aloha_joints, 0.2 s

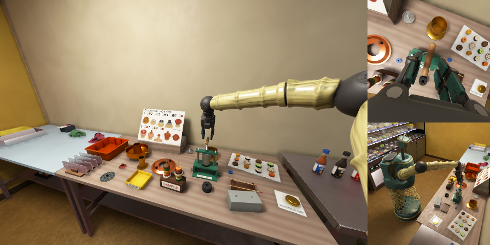R joints 137 32 45 92 -71 -68 67, 858 -224 1116, 32 -13 -94, -36 -93 1, 38. Torso joints 561. Base. Camera 143 -8 1452, 94 -8 -32, -8 -100 0
[2.384, 0.554, 0.793, 1.605, -1.233, -1.186, 1.169, 0.34, 0.561, 0.000, 0.000, 0.000]

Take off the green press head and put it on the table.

[2.369, 0.551, 0.783, 1.600, -1.239, -1.168, 1.169, 0.34, 0.561, 0.000, 0.000, 0.000]
